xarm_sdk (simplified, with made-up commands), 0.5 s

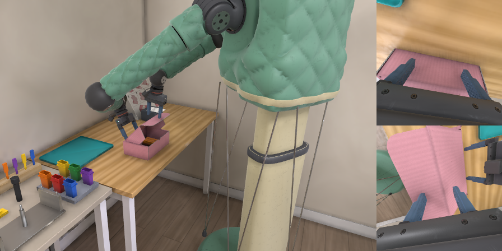R 484 318 213, 9 7 -99, 81 57 12, 58. L 591 410 60, -38 -26 -89, 57 -82 0, 100. Base. Camera -906 921 798, 79 -47 -39, -50 -87 3
right.set_servo_cartesian([483.5, 317.5, 213.0, 173.3, -0.2, 125.1])
right.set_gripper_position(449)
left.set_servo_cartesian([590.6, 410.4, 60.5, -179.9, 27.1, 35.0])
left.set_gripper_position(773)
base.move(0.0, 0.0, 0.0)

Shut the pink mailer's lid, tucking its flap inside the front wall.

right.set_servo_cartesian([482.8, 315.0, 192.2, 174.4, -0.1, 125.4])
right.set_gripper_position(461)
left.set_servo_cartesian([582.8, 405.8, 61.1, -179.9, 27.2, 35.5])
